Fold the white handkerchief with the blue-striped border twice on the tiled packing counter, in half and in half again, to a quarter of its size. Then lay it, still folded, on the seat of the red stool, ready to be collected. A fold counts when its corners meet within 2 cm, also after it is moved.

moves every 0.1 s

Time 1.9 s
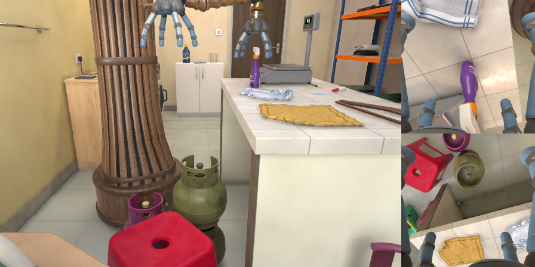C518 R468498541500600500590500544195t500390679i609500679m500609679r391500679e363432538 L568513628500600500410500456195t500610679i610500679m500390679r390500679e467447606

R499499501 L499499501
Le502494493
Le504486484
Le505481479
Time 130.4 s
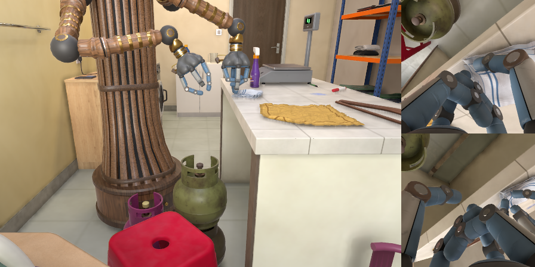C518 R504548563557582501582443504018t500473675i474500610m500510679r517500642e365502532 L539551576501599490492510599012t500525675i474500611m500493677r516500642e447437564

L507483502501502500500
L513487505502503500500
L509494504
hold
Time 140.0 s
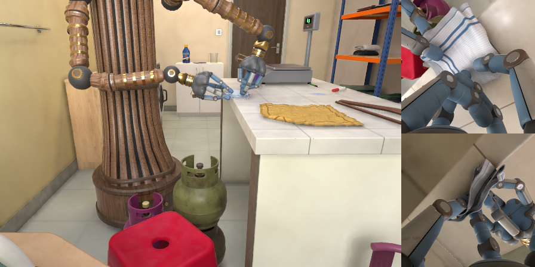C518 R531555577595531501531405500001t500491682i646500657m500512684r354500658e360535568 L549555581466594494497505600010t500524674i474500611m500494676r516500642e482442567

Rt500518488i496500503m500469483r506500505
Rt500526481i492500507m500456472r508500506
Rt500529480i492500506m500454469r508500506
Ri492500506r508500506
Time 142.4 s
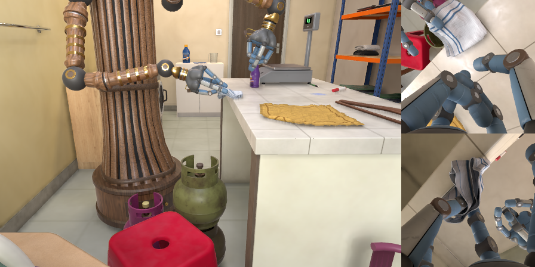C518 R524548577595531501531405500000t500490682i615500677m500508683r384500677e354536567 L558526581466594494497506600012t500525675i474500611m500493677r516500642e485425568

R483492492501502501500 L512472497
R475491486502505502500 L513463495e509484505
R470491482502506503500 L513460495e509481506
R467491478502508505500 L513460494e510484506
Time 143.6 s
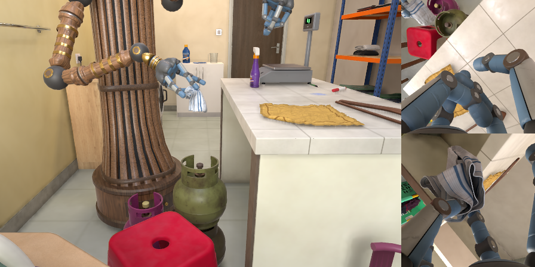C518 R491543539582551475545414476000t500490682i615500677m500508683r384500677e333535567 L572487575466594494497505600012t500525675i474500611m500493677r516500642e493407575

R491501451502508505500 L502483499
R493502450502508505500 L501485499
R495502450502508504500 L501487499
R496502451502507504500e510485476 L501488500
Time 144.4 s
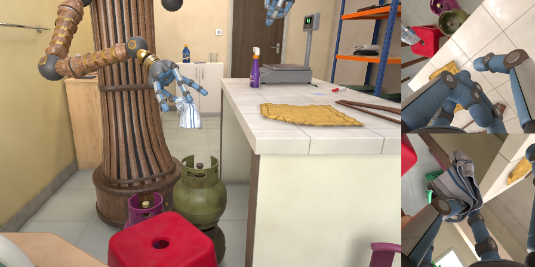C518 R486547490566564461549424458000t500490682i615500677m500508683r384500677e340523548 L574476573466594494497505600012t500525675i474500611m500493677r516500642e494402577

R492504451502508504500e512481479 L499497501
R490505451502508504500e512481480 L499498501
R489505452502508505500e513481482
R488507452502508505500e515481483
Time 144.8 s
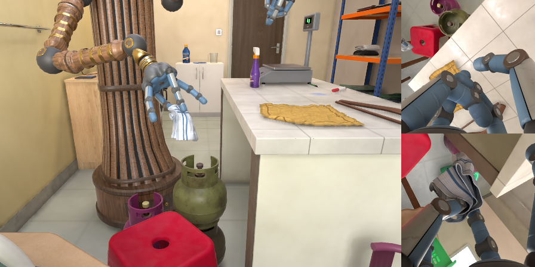C518 R482550468557570456549429450000t500490682i615500677m500509683r384500677e345514539 L574476573466594494497506600012t500525675i474500611m500493677r516500642e494402577

R488509453502508504500e516481483
R488510453502508504500e518481484
R488511453502508505500e521480485
R488512454501508505500e525479486
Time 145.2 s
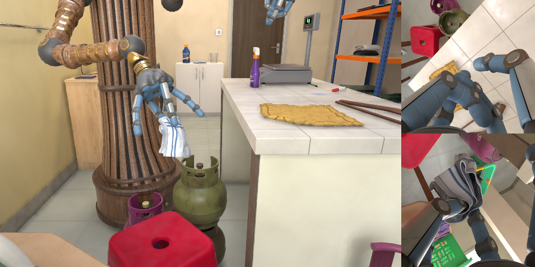C518 R477556446546575453547434441000t500490682i615500677m500509683r384500677e352506532 L574476573466594494497506600012t500525675i474500611m500493677r516500642e494402577

R488514455501508505500e528478487
R488514454502507504500
R488515456502507504500
R489514460501507504500
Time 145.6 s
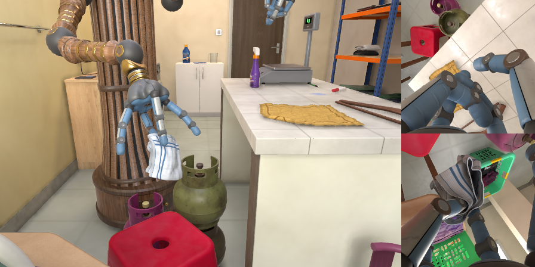C518 R472562427537579451545439435000t500490682i615500677m500509683r384500677e364496527 L574476573466594494497506600012t500525675i474500611m500493677r516500642e494402577

R491510470501505503500
R493506481500504502500
R496503492
hold
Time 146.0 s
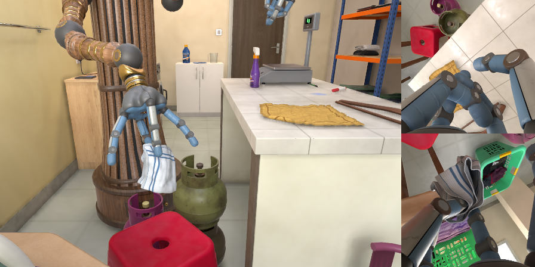C518 R470566417532581450543441432000t500490682i615500677m500509683r384500677e374491526 L574476573466594494497506600012t500525675i474500611m500493677r516500642e494402577

hold
hold
hold
hold
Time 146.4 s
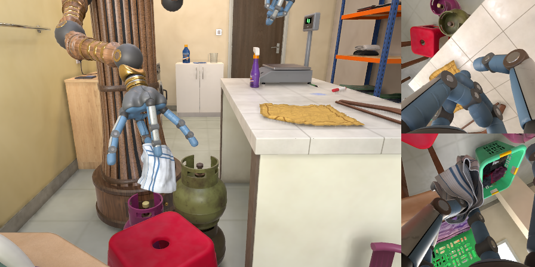C518 R470566417532581450543441432000t500490682i615500677m500509683r384500677e374491526 L574476573466594494497506600012t500525675i474500611m500493677r516500642e494402577

R499498502
R499498503
hold
hold
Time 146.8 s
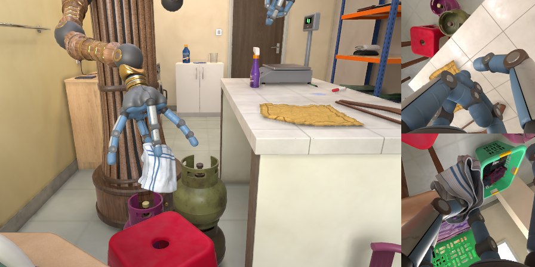C518 R470566418532581450543441432000t500490682i615500677m500509683r384500677e374491526 L574476573466594494497506600012t500525675i474500611m500493677r516500642e494402577

hold
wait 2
R499500501 L499500501
R499503501e508500499 L499504501e503507500
R499508502e507506499 L499509501e503513500
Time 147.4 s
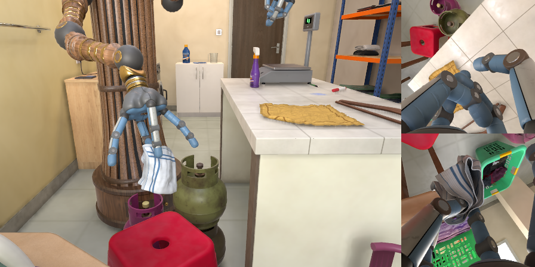C518 R470567418532581450543441432000t500490682i615500677m500509683r384500677e374491526 L574478573466594494497506600012t500525675i474500611m500493677r516500642e494403577

R498514502e508512500 L499514501e502519500
R499519502e510515501 L499519501e502521499
R499522502e511516501 L499522501e503523499
R499519501500500500500e510515501 L499519501e503522500
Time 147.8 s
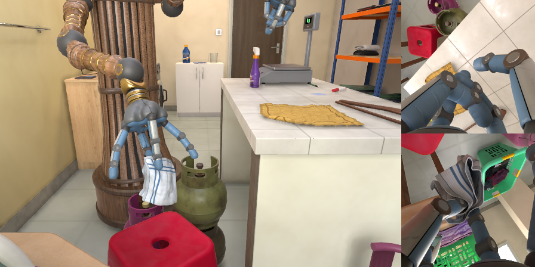C518 R470575418532581450543441432000t500490682i615500677m500509683r384500677e375498527 L574485573466594494497506600012t500525675i474500611m500493677r516500642e494410577

R499516501e508515500 L499517501e502522500
R499516502e507516500 L499517501e502522500
R499518502e508517501 L499518501e502523500
R499517502e508517501 L499517501e502522500
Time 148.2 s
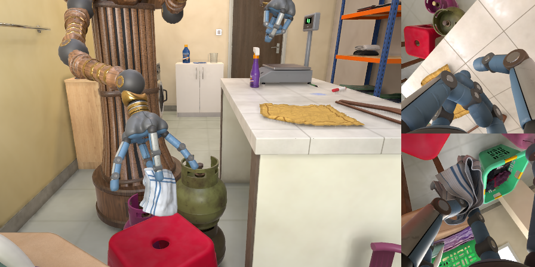C518 R470585418532581450543441432000t500490682i615500677m500509683r384500677e375507526 L574495573466594494497506600012t500525675i474500611m500493677r516500642e494419577

R499516502e507516500 L499517501e502521500
R499517501e508516500 L499518501e502522500
R499518501e508517500 L499518501e502523500
R499519502e508518501 L499519501e502523500
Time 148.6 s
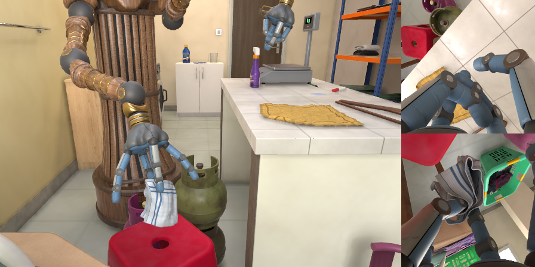C518 R470592418532581450543441432000t500490682i615500677m500509683r384500677e375515526 L574502573466594494497506600012t500525675i474500611m500493677r516500642e494427577

R499517502e507517501 L499518501e502522500
R499516502e507516500 L499517501e502522500
R499517501e508516500 L499517501e502522500
R499518501e508517501 L499518501e502523500
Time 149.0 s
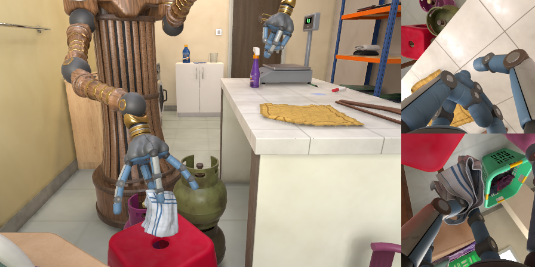C518 R470602418532581450543441432000t500490682i615500677m500509683r384500677e375524526 L574512573466594494497506600012t500525675i474500611m500493677r516500642e494436577

R499518501e507517501 L499518501e502523500
R499517502e507517500 L499518501e502522500
R499517502e507517501 L499518501e502522500
R499517501e507516501 L499517501e502522500
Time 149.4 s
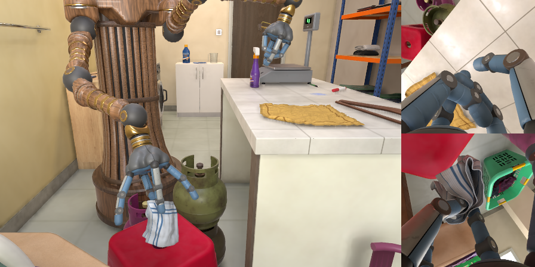C518 R470610418532581450543441432000t500490682i615500677m500509683r384500677e375532526 L574520573466594494497506600012t500525675i474500611m500493677r516500642e494445577

R499517501e507516500 L499517501e502522500
R499516501e506517500 L499517501e502522500
R499514502e505517500 L499514501e502520501
R499509502e504513499 L499509501e502516501
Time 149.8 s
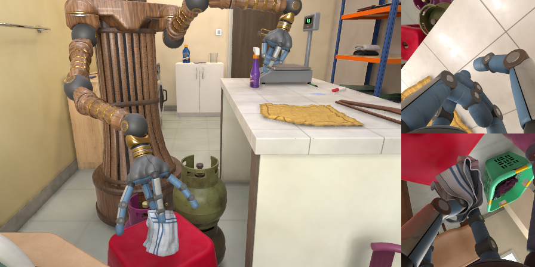C518 R470617418532581450543441432000t500490682i615500677m500509683r384500677e375541526 L574528573466594494497505600012t500525675i474500611m500493677r516500642e494453577

R499504501e506505500 L499504501
hold
hold
hold
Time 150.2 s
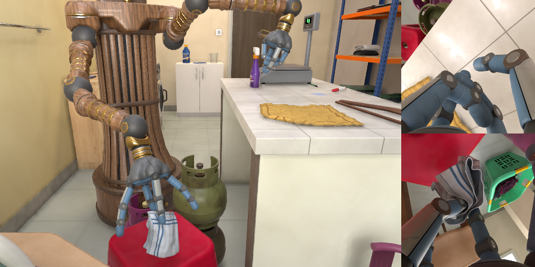C518 R470618418532581450543441432000t500490682i615500677m500509683r384500677e374543526 L574528573466594494497506600012t500525675i474500611m500493677r516500642e494454577

hold
hold
hold
hold
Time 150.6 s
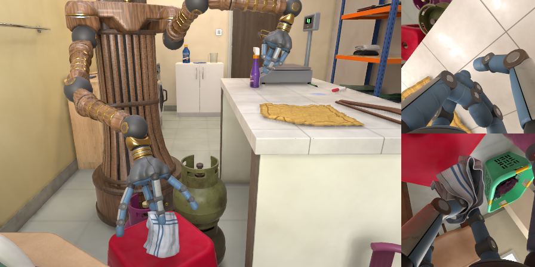C518 R470618418532581450543441432000t500490682i615500677m500509683r384500677e374543526 L574528573466594494497506600012t500525675i474500611m500493677r516500642e494454577

hold
hold
hold
hold
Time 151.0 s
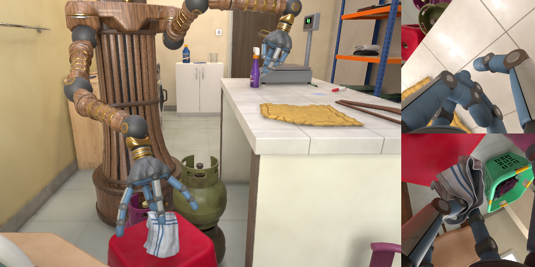C518 R470618418532581450543441432000t500490682i615500677m500509683r384500677e374543526 L574528573466594494497506600012t500525675i474500611m500493677r516500642e494454577

hold
hold
hold
R499500502
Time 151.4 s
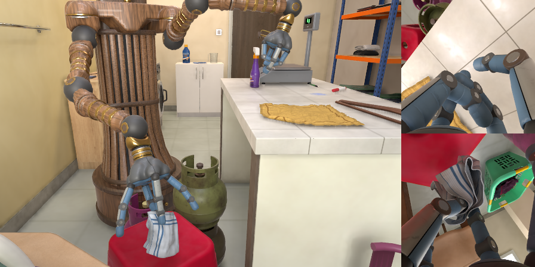C518 R470618418532581450543441432000t500490682i615500677m500509683r384500677e374543526 L574528573466594494497506600012t500525675i474500611m500493677r516500642e494454577

R497509505
R496519509
R495524512501500500500
R494524515
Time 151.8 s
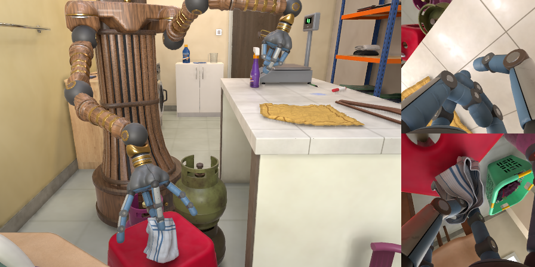C518 R468627422531581451543442431000t500490682i615500677m500509683r384500677e373547528 L574528573466594494497506600012t500525675i474500611m500493677r516500642e494454577

R493524517
R493522518
R493520520
R492519522
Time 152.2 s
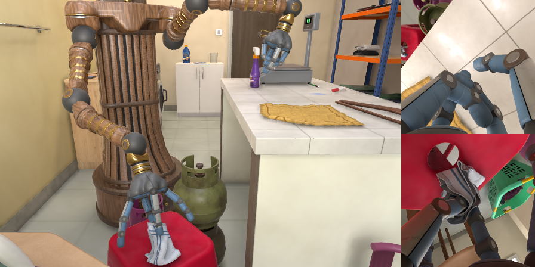C518 R465637430531581451543442431000t500490682i615500677m500509683r384500677e368555532 L574528573466594494497506600012t500525675i474500611m500493677r516500642e494454577

R492516521e487514508
R492512520
R492509520
R493508520
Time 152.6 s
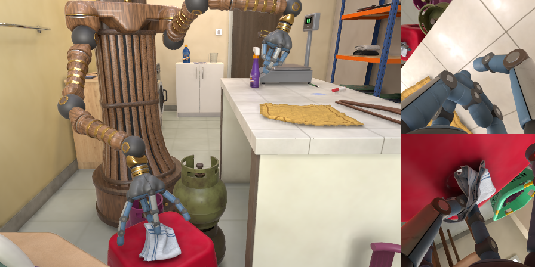C518 R462643439531581451543441431000t500490682i615500677m500509683r384500677e360562536 L574528573466594494497506600012t500525675i474500611m500493677r516500642e494454577

R493508518
R494509516
R496509512
R497509508
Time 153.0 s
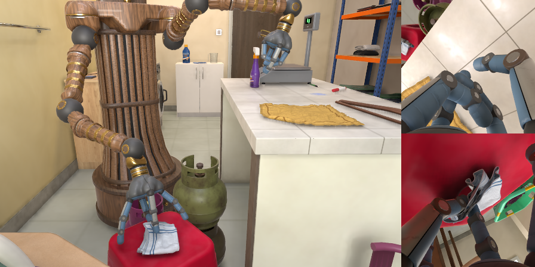C518 R460647445531581451543442431000t500490682i615500677m500509683r384500677e356568540 L574528573466594494497506600012t500525675i474500611m500493677r516500642e494454577

R498505504
hold
hold
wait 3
R500499499
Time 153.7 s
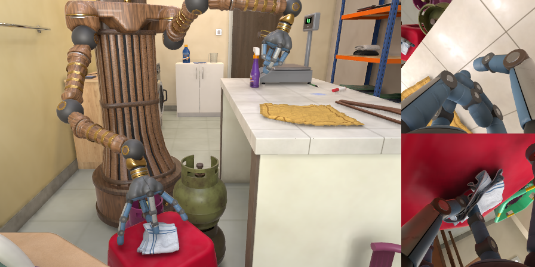C518 R460648445531581451543442431000t500490682i615500677m500509683r384500677e355569541 L574528573466594494497506600012t500525675i474500611m500493677r516500642e494454577

hold
hold
hold
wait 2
R497497505t500527482i502500499m500459473r498500499
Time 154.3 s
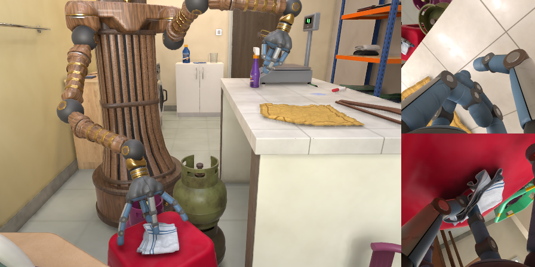C518 R460648445531581451543442431000t500490682i615500677m500509683r384500677e356568541 L574528573466594494497506600012t500525675i474500611m500493677r516500642e494454577

R494496510t500514489i513500493m500477485r487500493e492502502
R493496511t500495497i521500488m500501495r475500485e490503503
R493497511t500489498i523500486m500512495r478500486
R492497513t500489499i519500486m500516496r484500489
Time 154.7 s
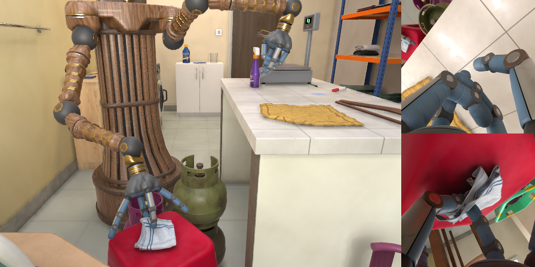C518 R457647450532581451543442431010t500483679i638500664m500512678r361500664e350571543 L574528573466594494497506600012t500525675i474500611m500493677r516500642e494454577

R490496515t500492500m500515499r491500492
R489496517t500498500i506500495m500506501
R490494517t500501500m500500501
R492485513502500502500e491498499
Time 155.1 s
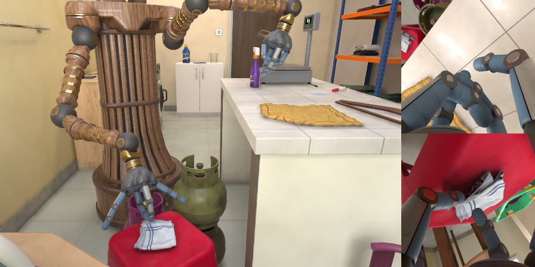C518 R452644457531581451543442431024t500479679i647500657m500522679r355500658e344576548 L574528573466594494497506600012t500525675i474500611m500493677r516500642e494454577

R495474507505499504500
R498467503508499506500
R499464502510499507500
R500466500509499506500
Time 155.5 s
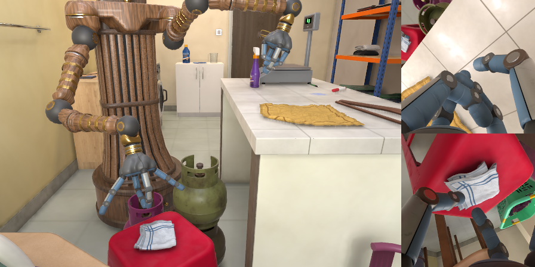C518 R451630458525589461549454426022t500479679i646500657m500521679r354500657e343569541 L574528573466594494497506600012t500525675i474500611m500493677r516500642e494454577

R501473500507499505500
R501485500504499503500
R500494500
hold
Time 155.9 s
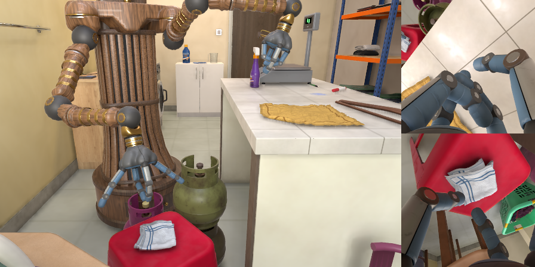C518 R451625458522591466551459424022t500479679i646500657m500521679r354500657e346564537 L574528573466594494497506600012t500525675i474500611m500493677r516500642e494454577

hold
R512501497e513493493
R525504494500500499500e525489491
R533507493499500499500e533489493
